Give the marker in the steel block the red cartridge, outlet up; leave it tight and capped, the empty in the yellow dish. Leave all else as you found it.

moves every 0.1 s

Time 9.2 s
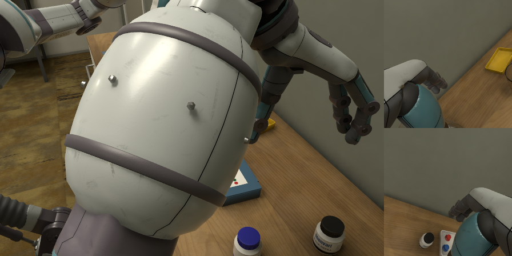C536 R537571344500600499600500508119t521486652i530630654m506630655e460583264 L487588502500600500400500492119t522514652i530370654m506370654e391594570

hold
B497499500
B488495500
B476490500
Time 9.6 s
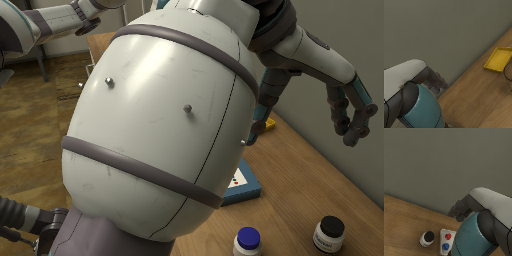C536 R535572343499600499600501508119t521486652i530630654m506630655e458583263 L485589501500600500400500492119t522514652i530370654m506370654e390594569

B464485500
B454481500
B446477500
B441475500
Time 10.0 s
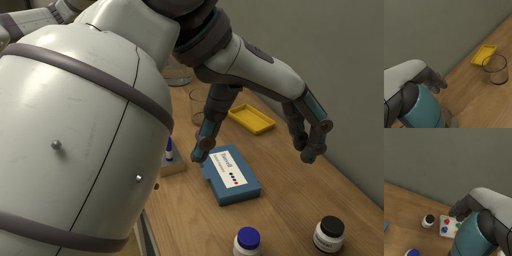C536 R515571332500600499600500508119t521486652i530630654m506630655e441583254 L465589491500600500400500492119t522514652i530370654m506370654e373594560

B439475500
B439475500
B442476500
B449478500
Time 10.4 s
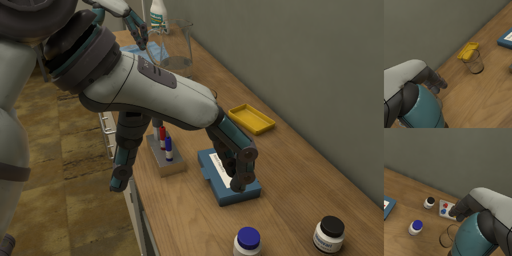C536 R491571320500600500600500508119t521486652i530630654m506630655e416583242 L441588478501600500400501492119t522514652i530370654m506370654e348594547

B457482500
B467486500
B478491500
B490496500
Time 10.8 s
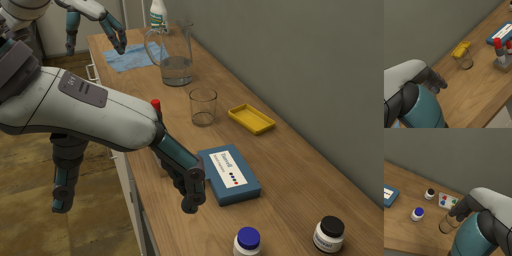C536 R478571313500600500600500508119t521486652i530630654m506630655e402583234 L428588471501600500400501492119t522514652i530370654m506370654e334594540

hold
hold
hold
hold
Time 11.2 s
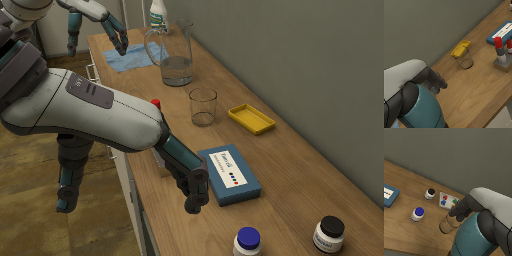C536 R480571314500600499600500508119t521486652i530630654m506630655e402583234 L430589472500600500400500492119t522514652i530370654m506370654e334594540

hold
hold
hold
hold
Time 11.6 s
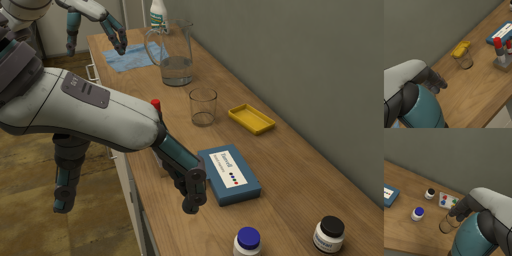C536 R479571314500600499600500508119t521486652i530630654m506630655e402583234 L429588472500600500400500492119t522514652i530370654m506370654e334594540

hold
hold
hold
Ri501500500
Ri502500500m502500500
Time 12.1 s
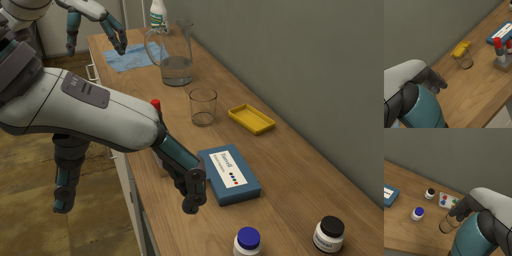C536 R479571313500600499600500508119t521486652i530629654m506630655e402583234 L429588472500600500400500492119t522514652i530370654m506370654e334594540

Ri503500500m503500500
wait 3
Ri501500500
hold
Lm500501500
Li498500500m500515501
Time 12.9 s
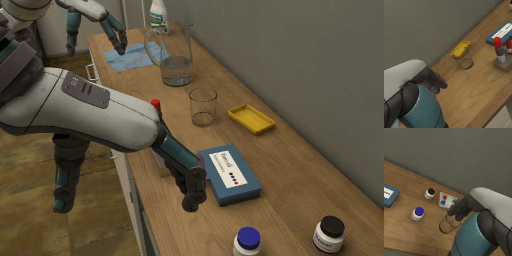C536 R479571313500600499600500508119t521486652i534629654m509630655e402583234 L429588472500600500400500492119t522514652i530370654m506370654e334594540

Li495500500m500552485
Li493500499m502570456
Li494500499m503556446
Lm502525458
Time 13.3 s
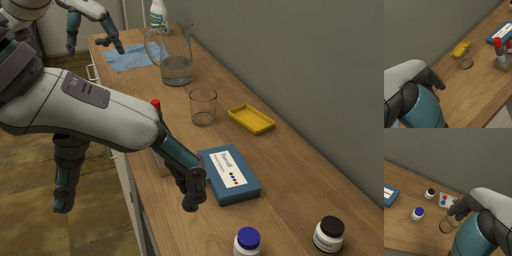C536 R479571313500600499600500508119t521486652i534629654m509630655e402583234 L429588472500600500400500492088t522514652i523371653m507440616e334594540

hold
Lm500502492
Lm500500494
hold
